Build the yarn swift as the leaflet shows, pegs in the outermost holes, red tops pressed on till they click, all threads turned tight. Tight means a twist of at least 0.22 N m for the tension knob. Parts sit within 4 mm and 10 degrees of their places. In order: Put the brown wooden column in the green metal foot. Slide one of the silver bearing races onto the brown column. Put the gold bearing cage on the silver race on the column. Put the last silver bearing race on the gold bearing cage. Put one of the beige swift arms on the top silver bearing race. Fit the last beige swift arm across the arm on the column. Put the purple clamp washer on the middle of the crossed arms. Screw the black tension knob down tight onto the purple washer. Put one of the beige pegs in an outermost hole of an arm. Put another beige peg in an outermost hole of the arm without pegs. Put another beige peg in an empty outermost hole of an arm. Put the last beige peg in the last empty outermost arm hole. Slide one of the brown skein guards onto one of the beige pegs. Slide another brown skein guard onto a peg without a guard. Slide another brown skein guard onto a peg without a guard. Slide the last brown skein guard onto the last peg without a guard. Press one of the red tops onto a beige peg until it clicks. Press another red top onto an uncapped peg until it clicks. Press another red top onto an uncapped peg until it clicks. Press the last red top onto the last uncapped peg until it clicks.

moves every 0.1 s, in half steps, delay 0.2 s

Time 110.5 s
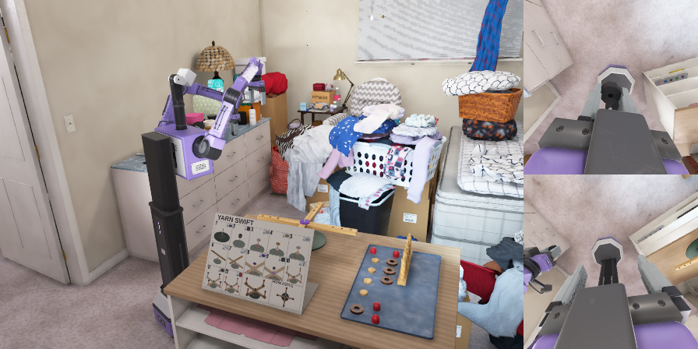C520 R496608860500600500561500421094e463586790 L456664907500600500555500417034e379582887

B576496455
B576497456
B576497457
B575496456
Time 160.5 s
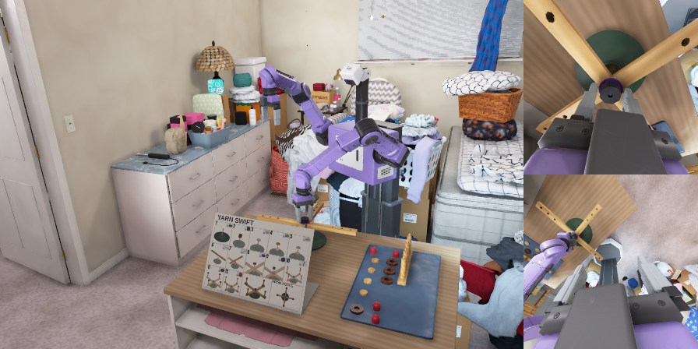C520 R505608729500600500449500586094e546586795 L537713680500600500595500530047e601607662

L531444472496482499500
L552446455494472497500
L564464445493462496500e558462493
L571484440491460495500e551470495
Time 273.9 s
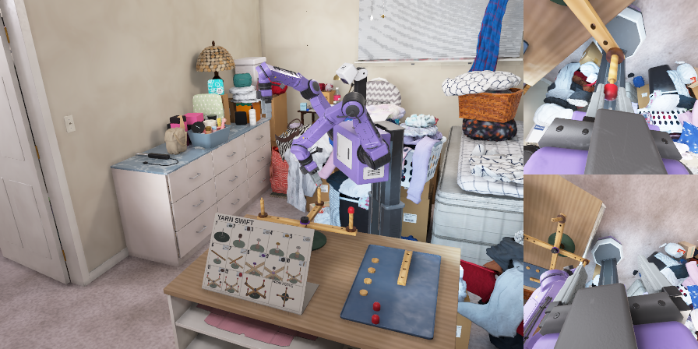C520 R500608774500600500481500598094e561586821 L560688729541590514468500595025e591584686

L500508500
L500510500
L500512500
hold
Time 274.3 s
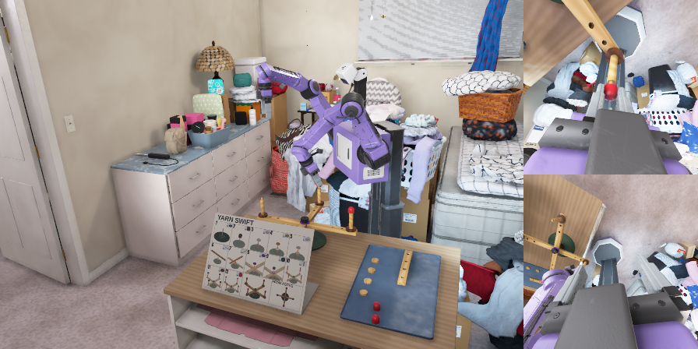C520 R500608773500600500481500598094e561586821 L560689729541590514468500595025e590585686

hold
hold
hold
L501506501
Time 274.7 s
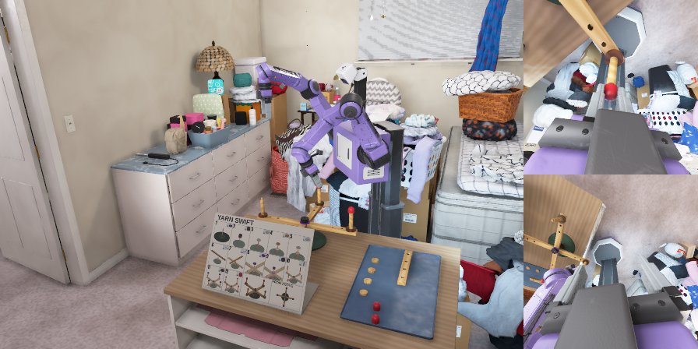C520 R500608773500600500481500598094e561586821 L560691729541590514468500595025e589585687

L501512501
L501516501
L500516500
L501516499
L500516497
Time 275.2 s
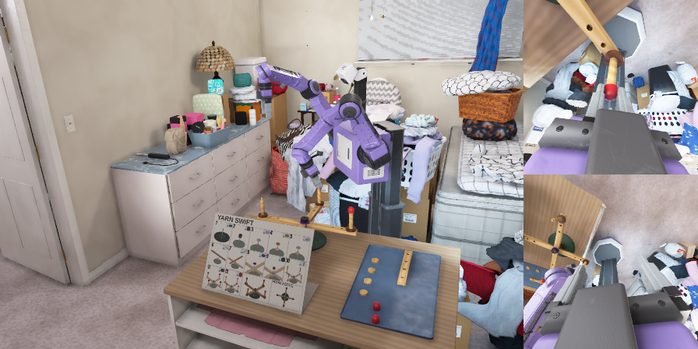C520 R500608774500600500481500598094e561586821 L560692729542590514468500595025e588586687

hold
hold
L501506499
L501500499499500501510
hold
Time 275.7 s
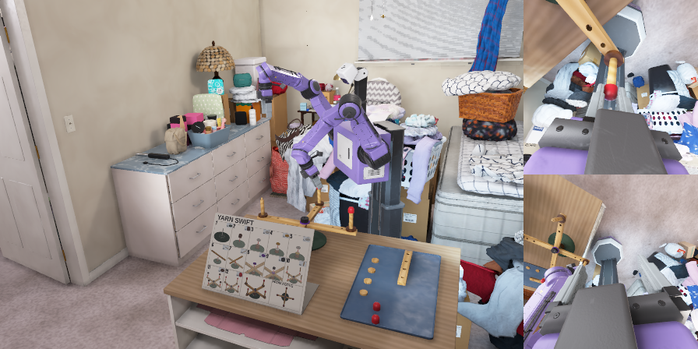C520 R500608774500600500481500598094e561586821 L560692729542590514468500595025e588586687

L500498500
hold
L500494500
L498474493
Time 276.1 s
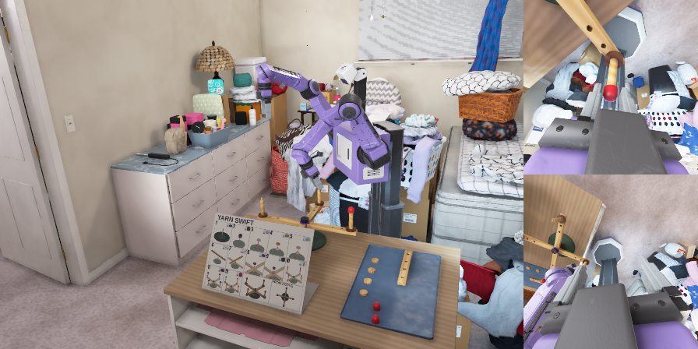C520 R500608773500600500481500598094e561586821 L560692729541590514468500595035e589586687

L496452483500502500500
L494440454500508500500
L489444423500516500500
L487472396500522500500
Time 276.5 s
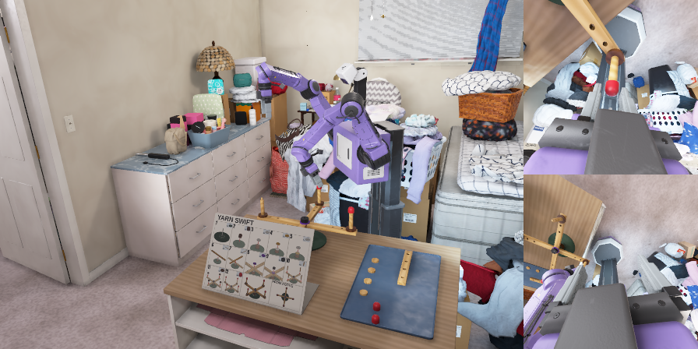C520 R500608774500600500481500598094e561586821 L559685725541590513469500595035e594584684

L485502380500524500500e510516444
L487524375499526499500e500524443
L489532373499526499500
L493534374499526499500
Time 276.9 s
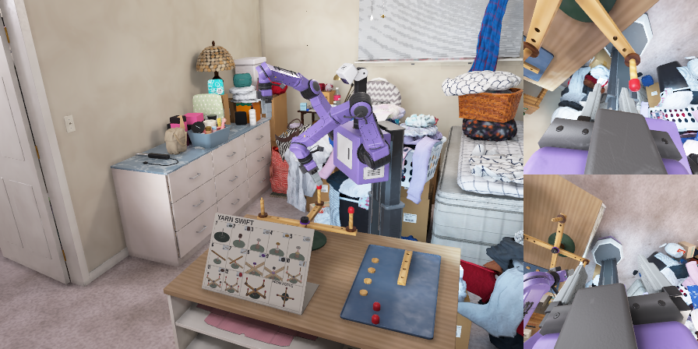C520 R500608774500600500481500598094e561586821 L557682708542590509481499598035e597586674

L496534374500526500500
L499536374499526501500e505528447
L499536374499526501503e508530447
L504536374497528500500e509532449
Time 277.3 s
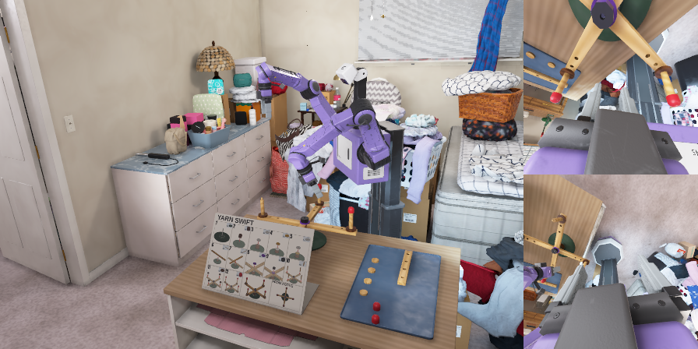C520 R500608774500600500481500598094e561586821 L556688684544590502498499600035e598590665

L506536375497528500500e512534451
L509536375497526500500e516536453
L511534375497526500500e519538452
L514534375499526499500e522538452
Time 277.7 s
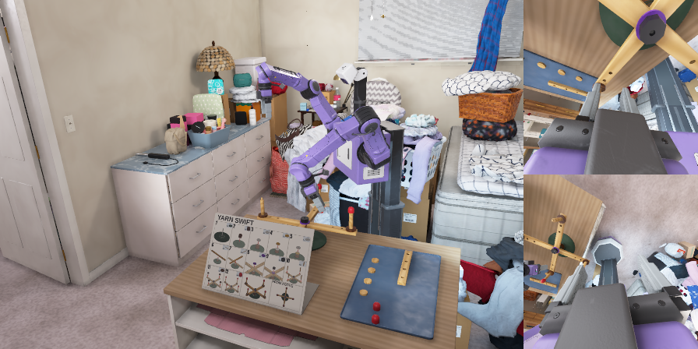C520 R500608773500600500481500598094e561586821 L556695661543590494515499599038e600597655

L517536375500528500504e523540454
L520536375499528501500e528542455
L521536376497528500500e531544458
L524534379497526500500e532546459
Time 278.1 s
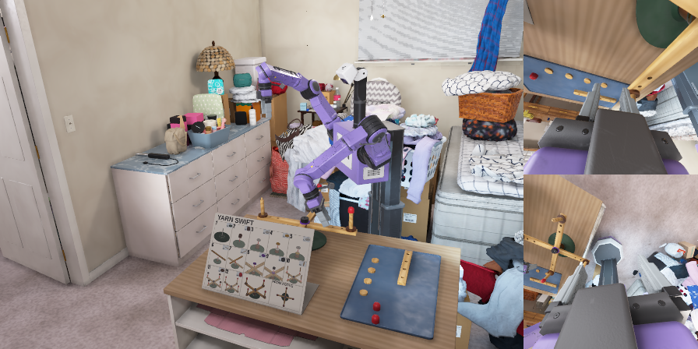C520 R500608773500600500481500598094e561586821 L558701638542590488531499595042e605604646

L527536378497526500500e535548462
L530534378499526501500e538548464
L533534378499528501500e538550467
L536534378499528499500e535552470
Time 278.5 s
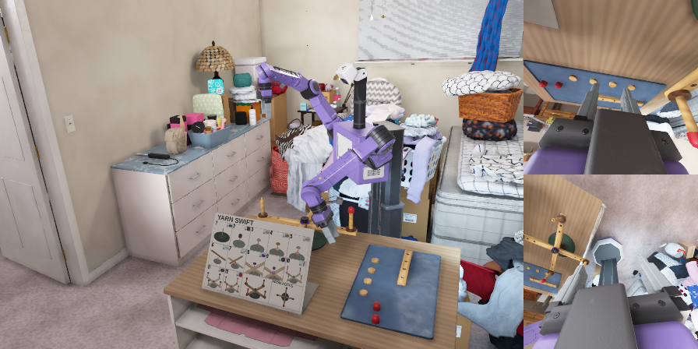C520 R500608773500600500481500598094e561586821 L563708615539590480546500589042e611613638

L537534379497526500500e536554473
L540534382497526500500e536554476
L542534383497526500500
L546534385499526499500e518540486
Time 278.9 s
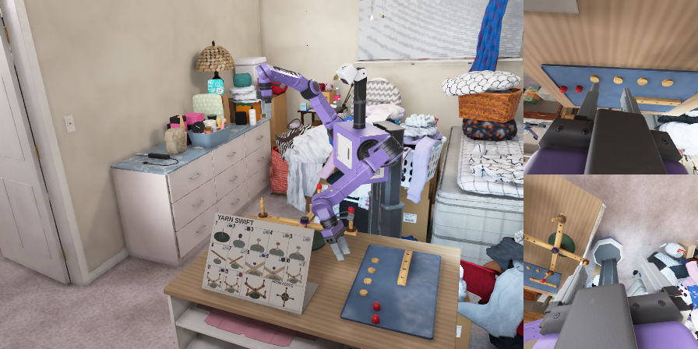C520 R500608773500600500481500598094e561586821 L569714592535590474560499580042e618623633

L549534385499526501500e514540488
L549534385499526501500e516550488
L550532389497526500500e516556488
L547528402497524500500e511556488
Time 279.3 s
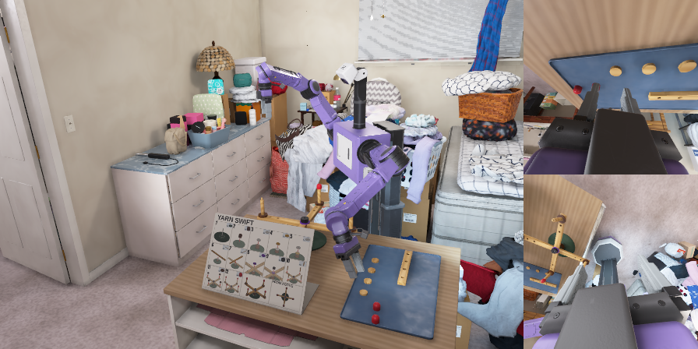C520 R500608773500600500481500598094e561586821 L577720571530590469572499569042e621632630

L542524419497520500500e507546493
L525514449
L512504475
hold
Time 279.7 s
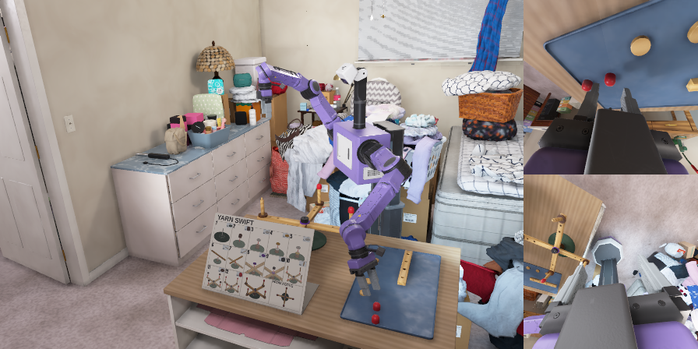C520 R500608773500600500481500598094e561586821 L585726554525590466581499558042e623641629

hold
L500500500
hold
hold
